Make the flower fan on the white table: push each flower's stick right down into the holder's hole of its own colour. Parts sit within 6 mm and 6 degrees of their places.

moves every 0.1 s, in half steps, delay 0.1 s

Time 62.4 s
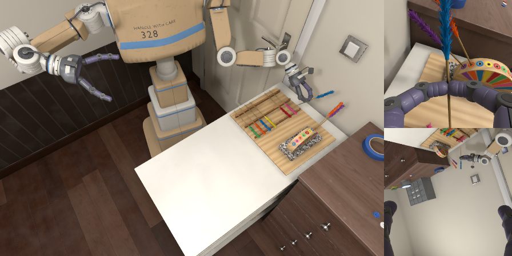C557 R422643395593537503510467594126t500426646i500574647e332649430 L622724429555541427434467432000t500507630i500494630e525701485

L531450417442478475500t500491494i500514491
L530468425458484482500
L528486435473490488500t500490493i500515489
L522504450488494494500
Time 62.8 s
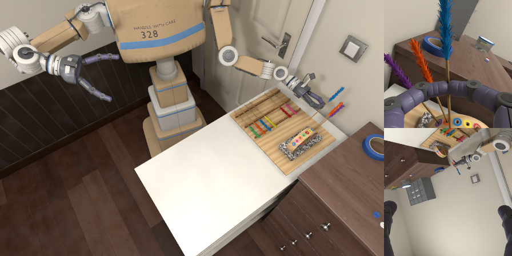C557 R422643395593537503510467594126t500426646i500574647e332649430 L628716413567510426437454437000t500507630i500494631e529697481

L512514467496498498500
L503510485
Lt500493496i500511493
Lt500496498i500507496
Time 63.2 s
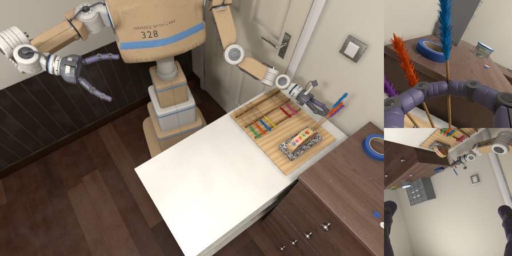C557 R422643396593537503510467594126t500426646i500574647e332649430 L630718408568508427438454437000t500507630i500494631e533696481

Lt500496497
hold
L498504501
L496510498
L496510498
L497506500
